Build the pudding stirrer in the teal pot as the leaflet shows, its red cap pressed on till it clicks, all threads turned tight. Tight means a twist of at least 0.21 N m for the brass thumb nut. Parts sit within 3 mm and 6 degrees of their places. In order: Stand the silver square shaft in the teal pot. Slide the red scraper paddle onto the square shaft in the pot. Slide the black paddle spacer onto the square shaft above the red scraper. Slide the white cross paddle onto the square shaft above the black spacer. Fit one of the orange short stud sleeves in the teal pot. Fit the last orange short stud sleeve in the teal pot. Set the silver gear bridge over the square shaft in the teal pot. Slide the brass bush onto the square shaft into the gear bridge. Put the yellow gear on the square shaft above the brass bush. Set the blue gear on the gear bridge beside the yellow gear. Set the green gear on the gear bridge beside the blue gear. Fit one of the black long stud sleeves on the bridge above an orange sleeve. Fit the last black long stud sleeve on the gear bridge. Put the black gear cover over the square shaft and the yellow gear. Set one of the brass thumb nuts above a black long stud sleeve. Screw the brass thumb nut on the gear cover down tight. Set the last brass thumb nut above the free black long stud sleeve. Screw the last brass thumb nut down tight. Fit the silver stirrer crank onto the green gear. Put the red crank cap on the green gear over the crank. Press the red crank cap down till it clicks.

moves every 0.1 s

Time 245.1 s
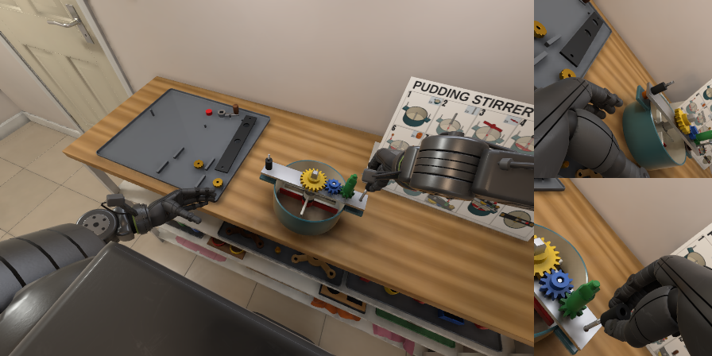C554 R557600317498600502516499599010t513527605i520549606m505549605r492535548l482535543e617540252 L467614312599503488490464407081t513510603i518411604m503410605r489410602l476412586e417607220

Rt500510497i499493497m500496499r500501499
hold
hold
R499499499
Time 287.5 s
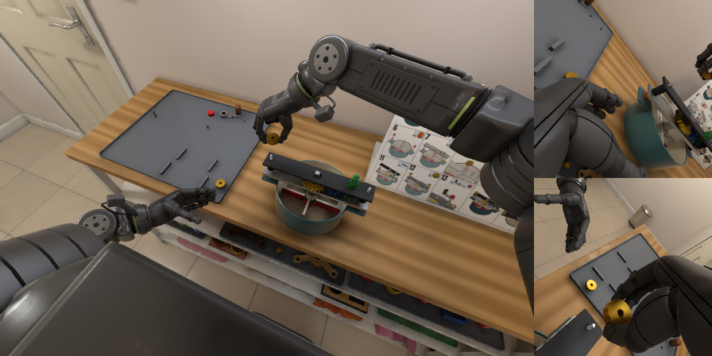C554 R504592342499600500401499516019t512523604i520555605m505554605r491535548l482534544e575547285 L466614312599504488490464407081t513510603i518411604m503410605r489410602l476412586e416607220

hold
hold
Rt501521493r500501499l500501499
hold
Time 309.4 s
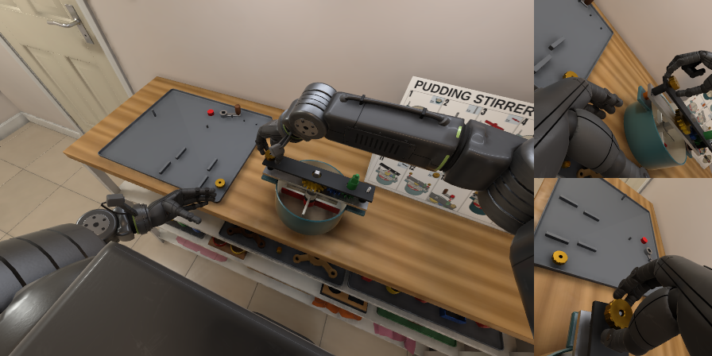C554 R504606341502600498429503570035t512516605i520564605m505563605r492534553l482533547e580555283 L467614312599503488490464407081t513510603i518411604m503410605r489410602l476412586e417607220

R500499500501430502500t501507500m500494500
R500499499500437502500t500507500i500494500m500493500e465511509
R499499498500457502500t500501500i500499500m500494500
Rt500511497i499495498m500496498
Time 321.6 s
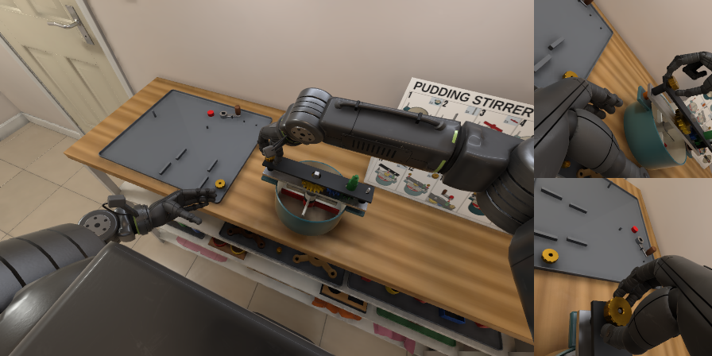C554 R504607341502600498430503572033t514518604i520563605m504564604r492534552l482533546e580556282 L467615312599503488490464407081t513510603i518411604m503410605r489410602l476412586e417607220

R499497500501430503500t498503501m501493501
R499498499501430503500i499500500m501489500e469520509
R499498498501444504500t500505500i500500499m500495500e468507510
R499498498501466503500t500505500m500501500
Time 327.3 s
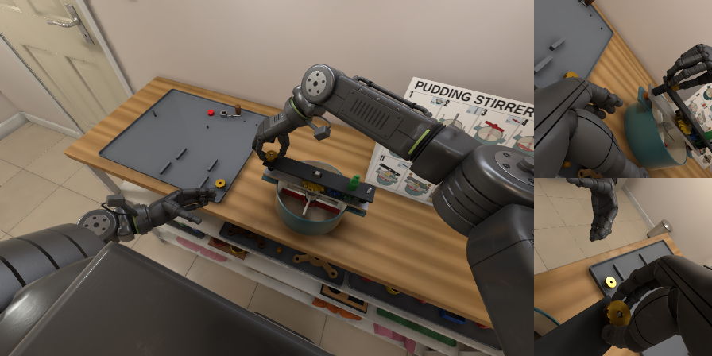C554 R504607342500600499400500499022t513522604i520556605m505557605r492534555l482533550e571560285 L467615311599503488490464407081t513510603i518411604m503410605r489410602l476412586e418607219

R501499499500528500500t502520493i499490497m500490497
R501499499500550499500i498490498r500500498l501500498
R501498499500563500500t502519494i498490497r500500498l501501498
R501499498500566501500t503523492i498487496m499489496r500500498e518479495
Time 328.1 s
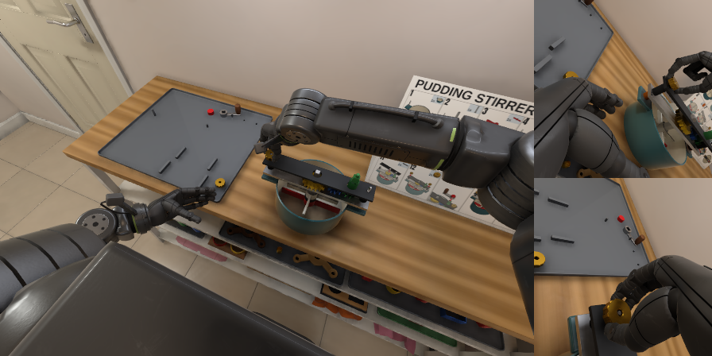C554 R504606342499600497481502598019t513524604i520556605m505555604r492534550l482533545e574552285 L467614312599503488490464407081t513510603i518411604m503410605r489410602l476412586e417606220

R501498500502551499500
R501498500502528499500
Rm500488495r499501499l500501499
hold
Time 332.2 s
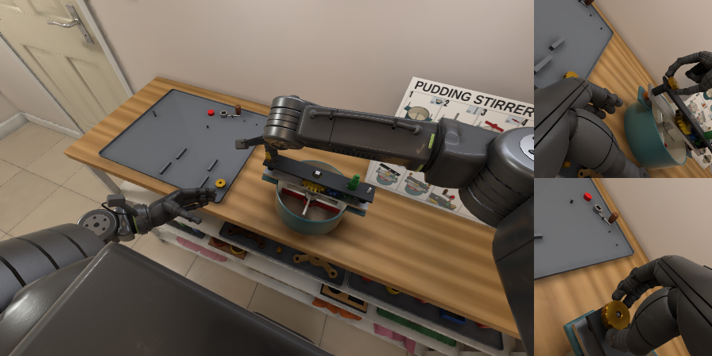C554 R504607342500600498484502599030t509519604i521560605m506562605r492535548l482535543e576553284 L467615312599503488490464407081t513510603i518411604m503410605r489410602l476412586e418607220

R501499498501447501500t504505500i499496500m499495500r500499507l501498507
R500498499500448501500t502505500m499490500
R500498500501460501500t501504500i500496500m500496500l500500502
R500499500501475501500t500499500i499500500m500501500
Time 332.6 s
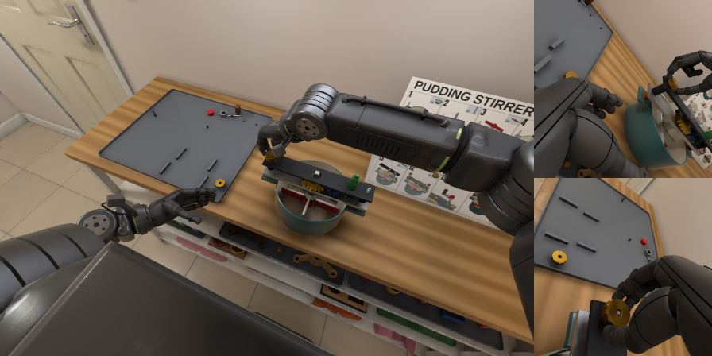C554 R504607342501600499431501572023t512521604i520557605m505556605r492534555l482533550e581555282 L467615312599503488490464407081t513510603i518411604m503410605r489410602l476412586e417607220

R500499498500490501500t501511498i499495499m500497499r500500499l500500499
R500499498500499501500t502522493i499490497m500491496r500500497l500500498
R500499498500515500500t503528489i499486495m500487494
R500499499500532500500m500489495r500500498l501500498e497486502
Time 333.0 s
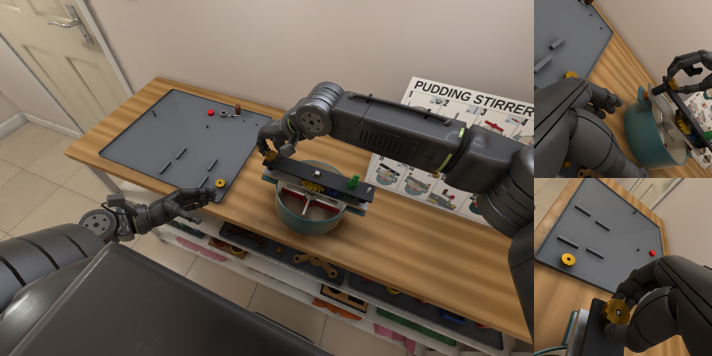C554 R504607342500600499428501569019t512524604i520556605m505554604r492534553l482533548e581556282 L467615311599503488490464407081t513510603i518411604m503410605r489410602l476412586e417607219

R500499499500546500500t504527489i498485495m499487495r500500498l501501498
R500499499500553500500t506526489i497486496r500500498
R501498499500556500500t510526489r500500498l500500498
R501498500501556500500t512526489m499486494r500500498l500500498
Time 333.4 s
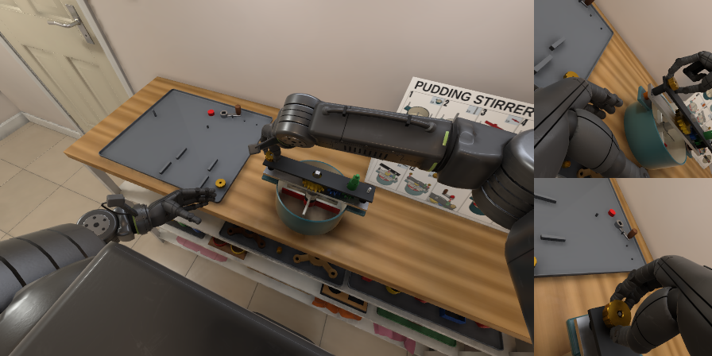C554 R504607342500600498477502597017t506525603i521554605m505555605r492534551l483533546e577552284 L467615312599503488490464407081t513510603i518411604m503410605r489410602l476412586e418607220

R502498499501543500500
R501498499501525500500t514527489r500500498l500500498
hold
Rt517526489m500489495r500501498l500501499
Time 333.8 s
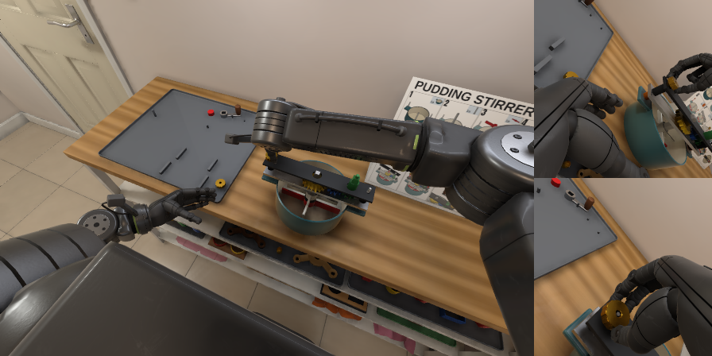C554 R504607342499600500515501599016t505525603i521554605m504553604r492534548l482533544e570553286 L467615312599503488490464407081t513510603i518411604m503410605r489410602l476412586e418607220

Rt517525490i496488496m500490496
Rt513522492i497489496m500492496
Rt508510498i498495499m500496499
R500499499500500500500t499500500i501500500m501500500r500499501l500499500
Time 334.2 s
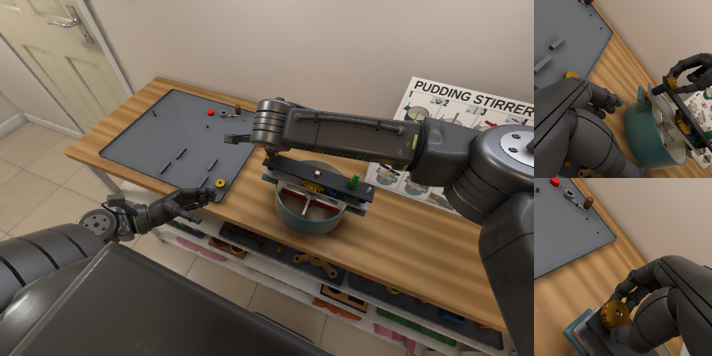C554 R504607342499600500515501599017t505524603i522554605m504553604r492535547l482534543e570553286 L467615312599503488490464407081t513510603i518411604m503410605r489410602l476412586e417607220

R500499499500498500500t500499500i500501500m500501500
R500499499500496500500t500499500i500502500m500501500
R500499498500484500500t501499500i500502500m500502500
R500499498500468500500t501497500i500504500m500504500
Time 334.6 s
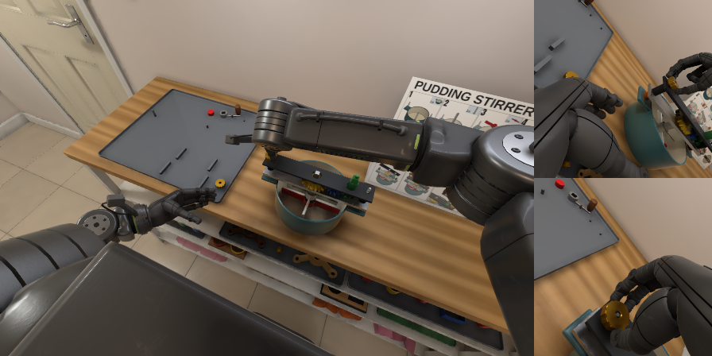C554 R504606342499600499508501600022t504522603i522556605m504555605r492534548l482533544e571553286 L467615312599503488490464407081t513510603i518411604m503410605r489410602l476412586e418607219

R501499498500455500500t505492500i499506500m500509500r500500502l500500503
R501499498500449500500t508498501i498501500m501503501r499500507l500499506
R501499499500448501500t507505501i498494500m501497501
R500499499501448501500t504506501i499494500m501493500
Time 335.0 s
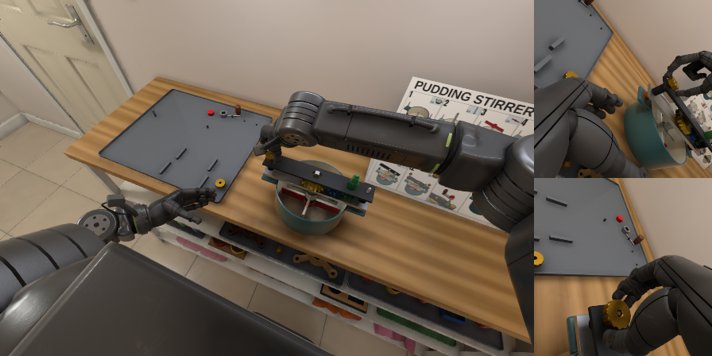C554 R504607342500600498454502589028t511519604i520558605m505560606r491534554l482532549e579554283 L467615312599503488490464407081t513510603i518411604m503410605r489410602l476412586e417607220

R500499500501459501500t501505500i500494500
R500499499501475501500t500502499i500497499m500499499
Rt501514496i499493498m499494498r500500499l501501499
R501499499500499501500t501525491i498489496m499490496r500500497l501501498
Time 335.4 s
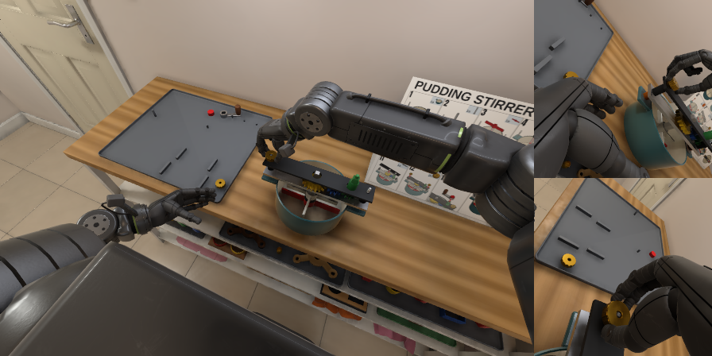C554 R504607342500600499425501566020t514522604i520555605m505556605r491534554l482533549e581556282 L467615312599503488490464407081t513510603i518411604m503410605r489410602l476412586e418607220

R501499499500515501500t501522493i498490497m500491497
R501499499500533500500t500523492i498489496m500491496r500500498l501500498
R501499499500547500500t501525490i498488496m500489495r500500498l501500498e492487504
R502499500500554500500t504527489i498487496m499486495r500500498
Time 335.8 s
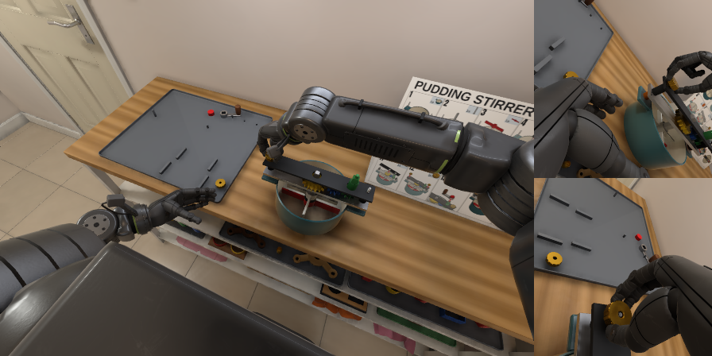C554 R504607342500600499447501585019t509524604i520554605m506557605r491534552l483533547e580554283 L467615312599503488490464407081t513510603i518411604m503410605r489410602l476412586e418607220

R503499501500556500500t507527489m499485494r500500498l500500498
R503499501500556499500t511527489m498484493r500500498l500500498
R504498501501544499500t514526490r500501498e472498508
R501498499t514525490m499488495r500501498l500501499
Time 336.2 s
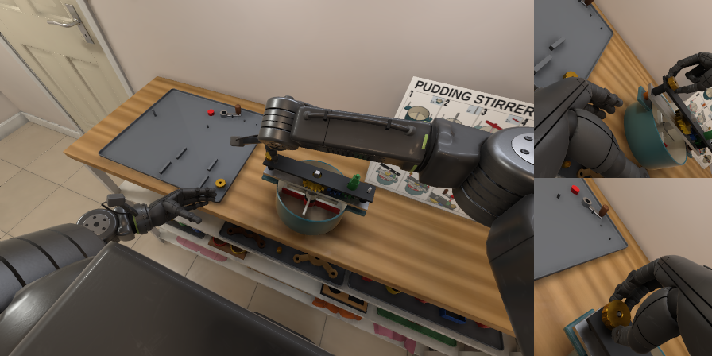C554 R505607342499600499507502600015t504525603i521553605m504553604r492534549l482533544e572553285 L467614312599503488490464407081t513510603i518411604m503410605r489410602l476412586e418607220

Rt515524490m500492497l500501499
Rt516522491m501495498
R500498498500501500500t517521492r500501499l500501499
Rt517520493i496489496m500495498
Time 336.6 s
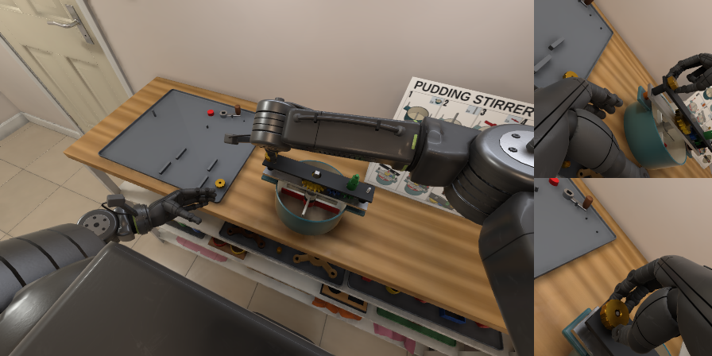C554 R504607342499600500515501599015t505526603i522554605m505553604r492535548l482535543e570553286 L467615312599503488490464407081t513510603i518411604m503410605r489410602l476412586e417607220

Rt518519494r500501499
Rt512517495i497489496m500496499
R497498499500498500500t506508498i499495498m501500500
R496499499500495500500t497500500i501499500m500503501
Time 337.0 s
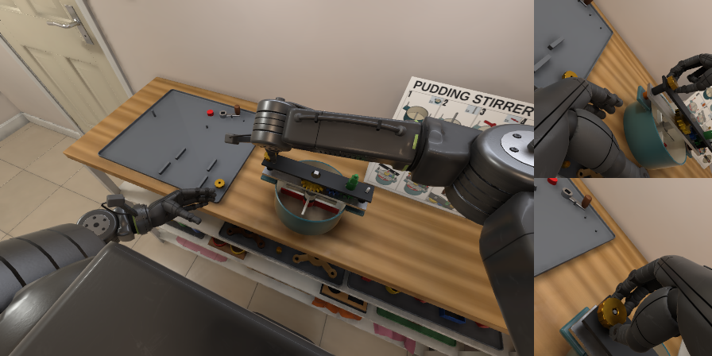C554 R505607342499600499515501599015t506525603i521555605m505551603r492536547l482535543e570553286 L467615312599503488490464407081t513510603i518411604m503410605r489410602l476412586e417607220

R497499499500489500500t498499499i501500500m500503500
R498499498500483500500t499499499i501501500m500503500
R499499498500479500500t501498500i501502500m500503500
R499499498500477500500t501497500i500504500m500504500
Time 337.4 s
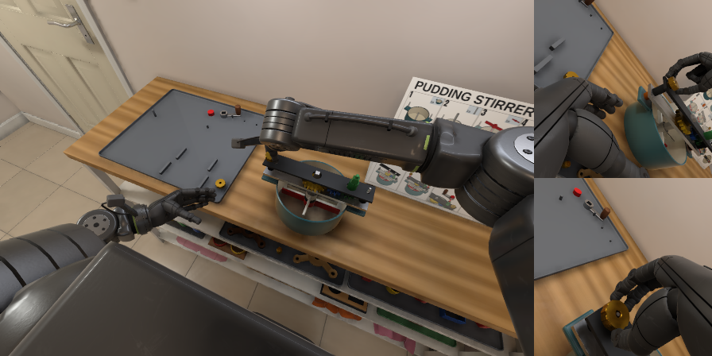C554 R504607342500600499495501600022t504522603i522557606m505556604r492536547l482535543e573553285 L467615311599503488490464407081t513510603i518411604m503410605r489410602l476412586e417607219

R500499498500477500500t505490501i499509500m500511501r500500503l500499503
R500498499500477501500t506489501i498509500m500513501r500499503e513499496
R501490499500482501500t506492501m500508501r500499506l501498505
R501478499t504497501i499502500m500502501r500499504l500500503
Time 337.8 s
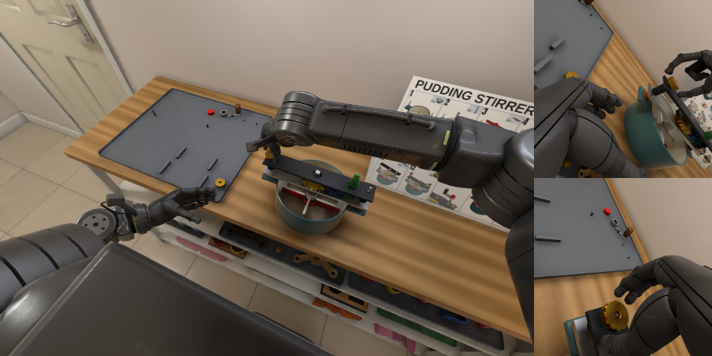C554 R504604342499600499471501596043t511512604i520567606m505568605r492534552l482533547e578552284 L467614311599503488490464407081t513510603i518411604m503410605r489410602l476412586e417606219

R501466498r500499504l500500502
R501459498r500500502l500500501e500476500
R500467498l500500501
R500480499r500500501
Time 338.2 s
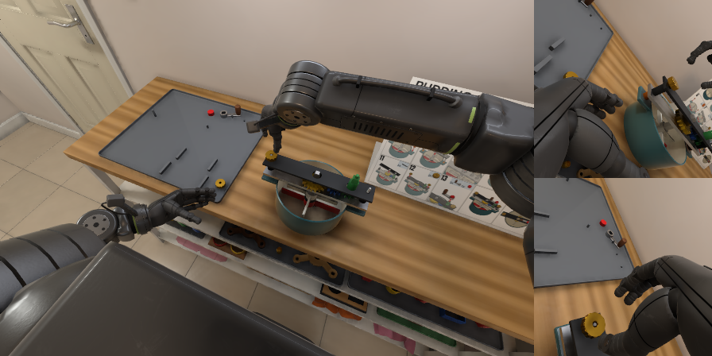C554 R504593342499600499469501595043t512512605i520567606m505567606r492534555l482533549e579546283 L467615312599503488490464407081t513510603i518411604m503410605r489410602l476412586e418607220

Rl500500501
Rl501499501
hold
hold
B500504500
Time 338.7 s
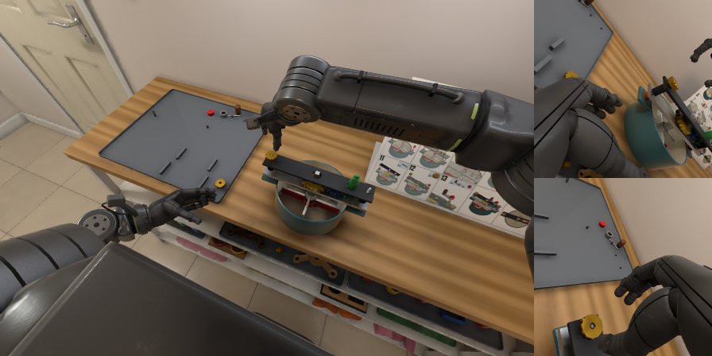C554 R504592342499600499469501595043t512512605i520567606m505567606r492534555l482533550e578545283 L467615312599503488490464407081t513510603i518411604m503410605r489410602l476412586e418607219

B499514501
B498526501
B497538502
B496547503
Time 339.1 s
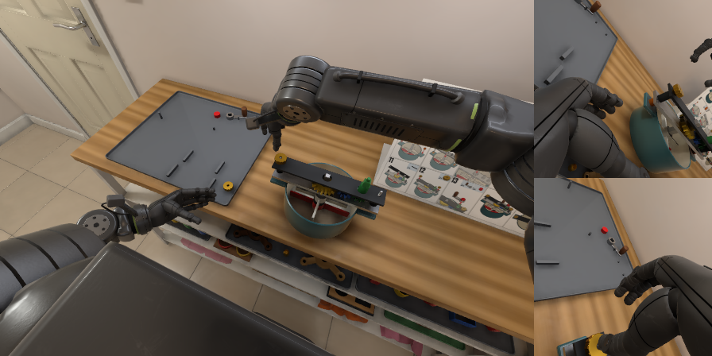C554 R503592342499600499469500595043t512512605i520567606m505567606r492534555l482533550e577545284 L466615312599504488490464407081t513510603i518411604m503410605r489410602l476412586e416607220

B495553504
B495556504
B495557503
B496555503
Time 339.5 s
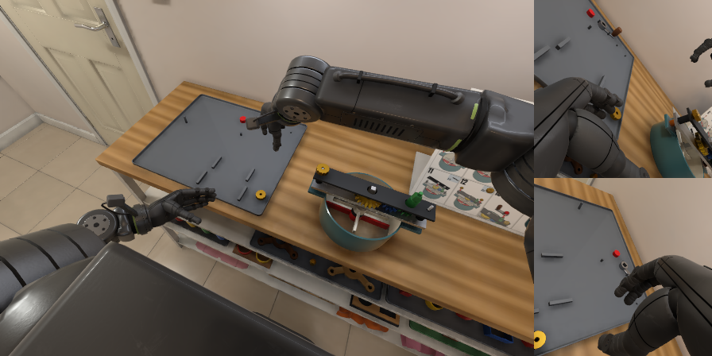C554 R504592342499600499469501595043t512512605i520567606m505567606r492534555l482533550e579545283 L467615312599503488490464407081t513510603i518411604m503410605r489410602l476412586e418607220

B496549503
B497541503
B497531502
B499519501
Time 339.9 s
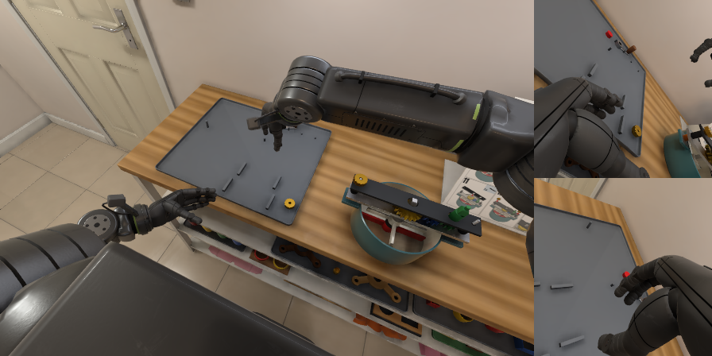C554 R505592342499600499469501595043t512512605i520567606m505567606r492534555l482533550e580545283 L468615311599503488490464407081t513510603i518411604m503410605r489410602l476412586e419607219

hold
hold
hold
hold
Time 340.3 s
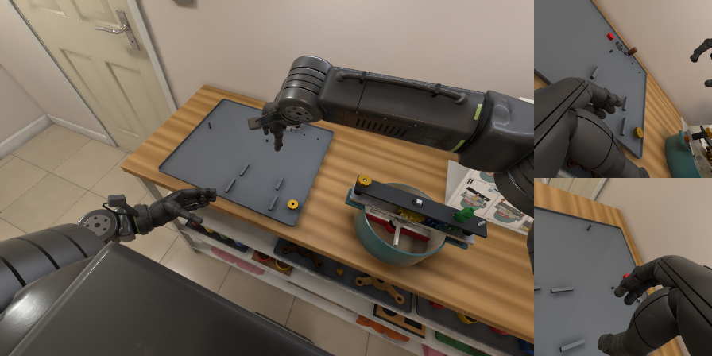C554 R505592342499600499469501595043t512512605i520567606m505567606r492534555l482533550e578545283 L467615311599504488490464407081t513510603i518411604m503410605r489410602l476412586e417607219

hold
hold
hold
hold
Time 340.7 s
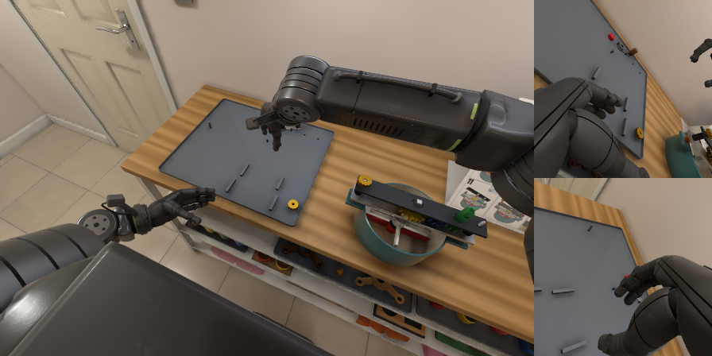C554 R504592342499600499469501595043t512512605i520567606m505567606r492534555l482533550e579545283 L467615312599503488490464407081t513510603i518411604m503410605r489410602l476412586e418607219

R508499493500507500500
R514501487501514500500
R519508481501519500500e512496495
R521519479501520500500e511493495
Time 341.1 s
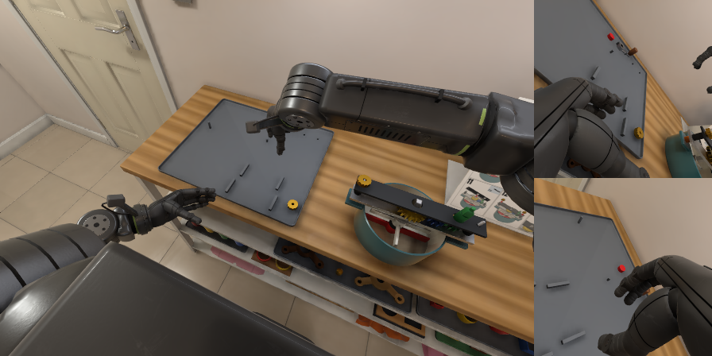C554 R509594338499600500485500599043t512512605i520567606m505567606r492534555l482533550e582544282 L467615312599503488490464407081t513510603i518411604m503410605r489410602l476412586e418607220

R521534480500518499500e507500497
R519547483500515499500e504514499
R516556485499512499500e504526500
R515558487500510500500e502533499
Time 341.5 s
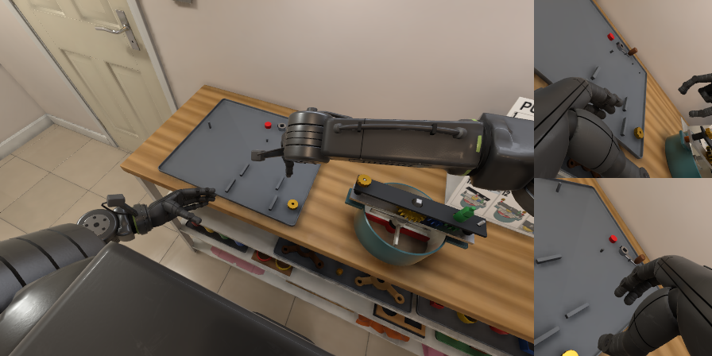C554 R514607333500600500501500600042t512512605i520567606m505567606r492534555l482533550e584547282 L467615312599503488490464407081t513510603i518411604m503410605r489410602l476412586e417607220

R515558486500510500500e504534497
R515556485500510500500e503534496
R512551487500508500500e501531496
R509542491500506500500e498526497
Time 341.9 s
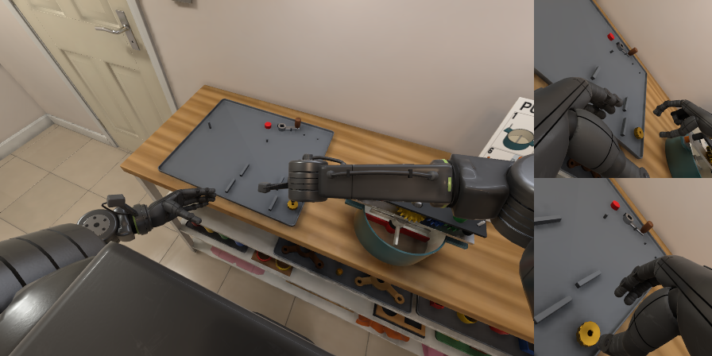C554 R519627329499600500513500599042t512512605i520567606m505567606r492534555l482533550e584559280 L467615312599503488490464407081t513510603i518411604m503410605r489410602l476412586e417607220

R505526495
R502512497
hold
hold
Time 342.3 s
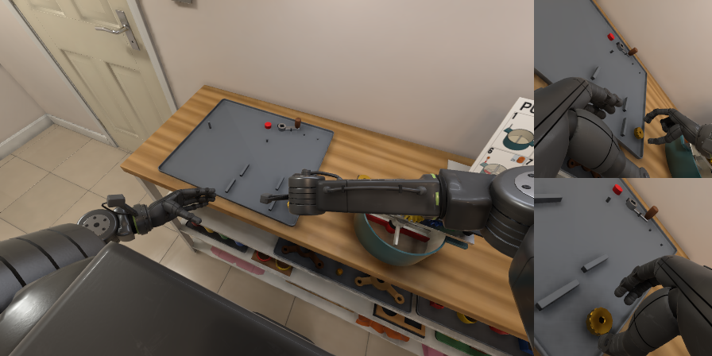C554 R520634328499600500515500599042t512512605i520567606m505567606r492534555l482533550e584564280 L467615312599503488490464407081t513510603i518411604m503410605r489410602l476412586e418607220

hold
R499504499501500499500
R498509498
R498514498
R499515498
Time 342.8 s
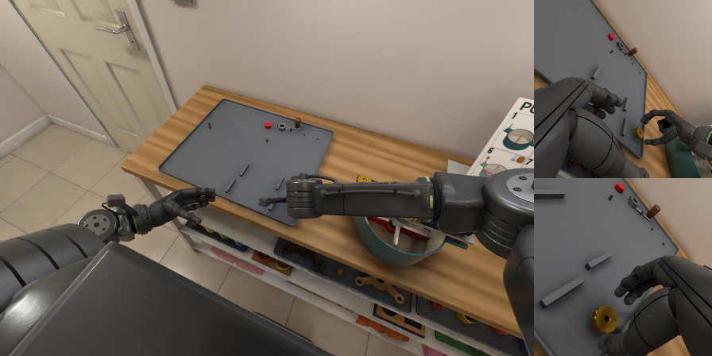C554 R520637328500600500515500599042t512512605i520567606m505567606r492534555l482533550e583565280 L467615312599503488490464407081t513510603i518411604m503410605r489410602l476412586e418607220

R500513499
R500511499
R500508499
hold
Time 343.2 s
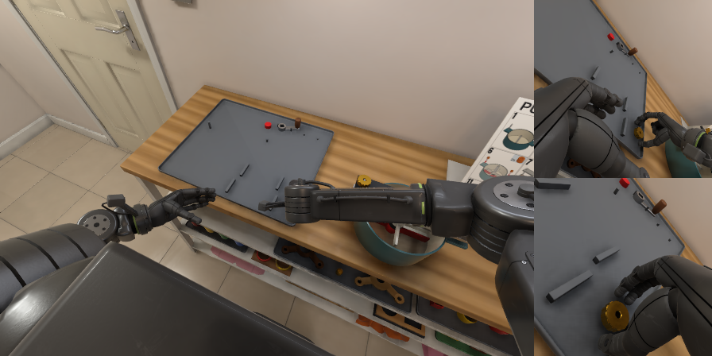C554 R519642328500600500515499599042t512512605i520567606m505567606r492534555l482533550e582569280 L467615312599503488490464407081t513510603i518411604m503410605r489410602l476412586e417607220

R501502499
hold
Rt501503500i500497500m500497500
Rt501505500i500495500m500494500
